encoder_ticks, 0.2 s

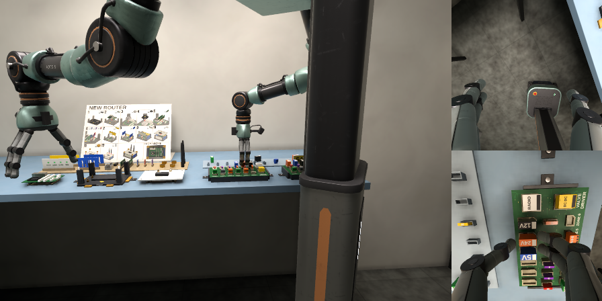R joints -23 25 97 24 -74 -121, 282 -371 58, 0 0 -100, -56 83 0, 34, tips 0 -26 145, 12 25 147, -12 25 147. L joints 24 0 69 0 -93 90, 545 238 155, 0 0 -100, 0 -100 0, 126, tips 0 75 145, 12 -74 147, -12 -74 147. Torso joints 937. Base. Camera -186 606 334, 48 -85 -21, -87 -49 -1
1789,2335,3153,2321,1210,677,34,0,-26,145,12,25,147,-12,25,147,2319,2048,2833,2047,992,3072,126,0,75,145,12,-74,147,-12,-74,147,937,0,0,2048

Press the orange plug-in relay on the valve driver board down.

1774,2343,3186,2322,1198,692,34,0,-26,145,12,25,147,-12,25,147,2319,2048,2833,2048,992,3072,126,0,75,145,12,-74,147,-12,-74,147,937,0,0,2048
